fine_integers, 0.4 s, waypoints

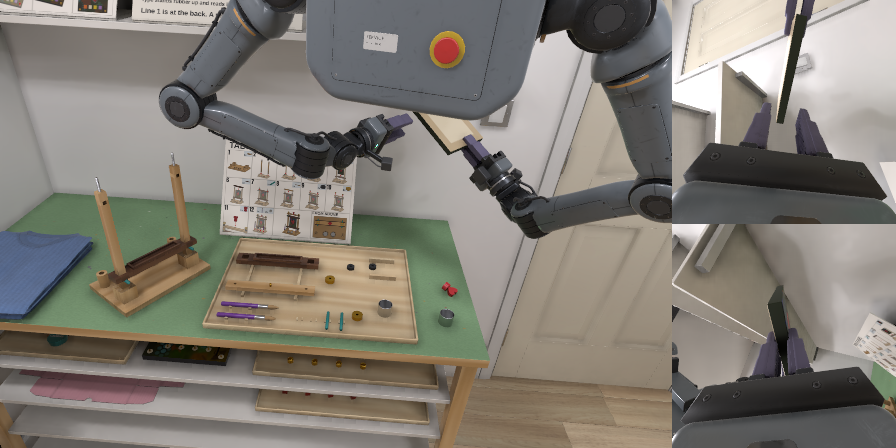R 404 -72 1187, 39 77 50, 34 39 -86, 15. L 323 84 1229, 87 -48 10, 32 40 -86, 36. Base. Camera -740 -153 1593, 80 30 -52, 38 -92 5
40351,-7222,118684,-10432,1842,-5419,1534,32263,8409,122947,-4285,15439,-12347,3638,0,0,0

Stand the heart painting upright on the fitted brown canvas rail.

40323,-7178,118706,-10400,1845,-5421,36,32232,8444,122929,-4283,15449,-12342,3638,-1182,1822,634
